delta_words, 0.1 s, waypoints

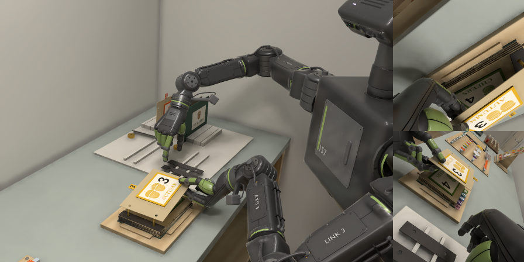R -35 606 1125, 1 100 0, -48 0 -88, 44, tips 15 6 125, 15 88 126, 6 44 73, -10 41 64, -21 39 58. L 4 593 926, -90 -3 43, -2 -99 -13, 0, tips 15 -38 124, 24 -53 126, 6 -53 126, -10 -43 57, -22 -42 52. Base. Camera 1528, 3 42 90, 100 -7 0

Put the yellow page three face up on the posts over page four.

R down 1 open 1t501500496i500496491m500500502r500499501l500500501 L right 0t500492498i499504499m500503499r500500500l501501501 B500500500
